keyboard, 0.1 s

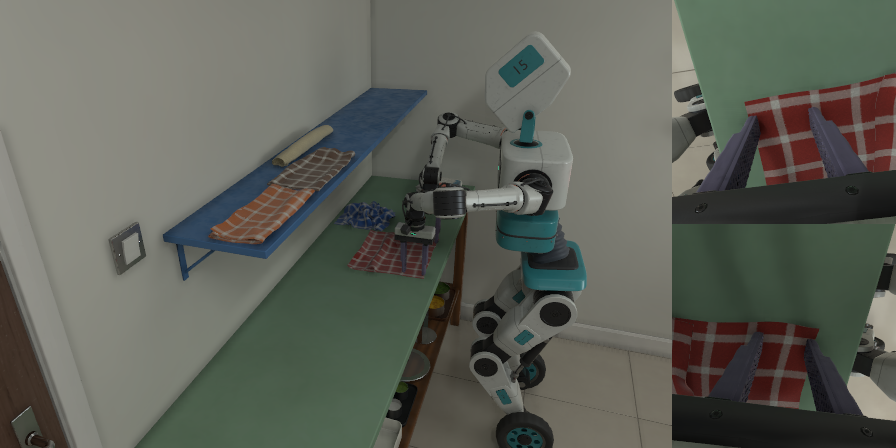R 319 986 1839, 0 100 0, 93 0 -36, 49. L 233 986 1613, 0 100 0, -93 0 36, 58. Base. Camera 999, -2 44 90, 100 4 0

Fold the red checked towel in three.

R> a1 f1 w1 x6 L> a1 w1 x10
